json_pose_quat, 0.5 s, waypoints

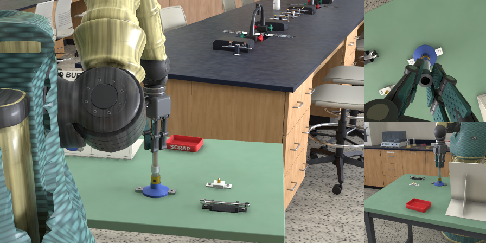R 607 -290 1014, 0 0 -100, 76 65 0, 17. Camera -848 -328 1575, 95 -3 -32, -3 -100 0
{"arm": {"position": [0.607, -0.290, 1.014], "rotation": [0.002, -0.417, -0.909, 0.000], "gripper": 0.017}}

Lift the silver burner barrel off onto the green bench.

{"arm": {"position": [0.593, -0.260, 1.034], "rotation": [0.002, -0.483, -0.876, -0.001], "gripper": 0.000}}
